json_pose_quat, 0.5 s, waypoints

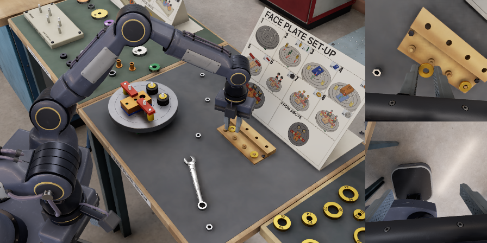R 399 -198 310, 0 0 -100, 0 -100 0, 110. L 527 443 58, 0 0 -100, 100 -6 0, 24. Base. Camera 728 -518 1046, -25 66 -70, 94 35 -1
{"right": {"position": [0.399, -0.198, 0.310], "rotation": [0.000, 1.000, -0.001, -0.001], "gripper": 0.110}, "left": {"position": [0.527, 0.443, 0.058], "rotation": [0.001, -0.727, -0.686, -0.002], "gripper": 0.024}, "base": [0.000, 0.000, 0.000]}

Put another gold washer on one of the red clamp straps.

{"right": {"position": [0.398, -0.199, 0.310]}, "left": {"position": [0.342, 0.452, 0.131], "rotation": [0.002, -0.631, -0.776, 0.000], "gripper": 0.000}}
